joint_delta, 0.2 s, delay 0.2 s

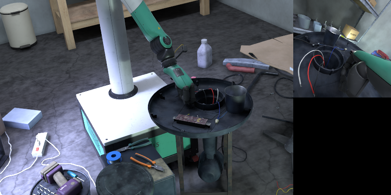R joints -30 -6 42 -91 -16 116, 366 124 447, 3 6 -100, 100 1 3, 0, tips 24 48 133, 28 65 136, 9 54 86. Camera 1606 -486 1303, -81 29 -51, 39 91 -11

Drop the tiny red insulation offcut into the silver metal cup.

R502457600696492295500t500502499i501497499m500500498
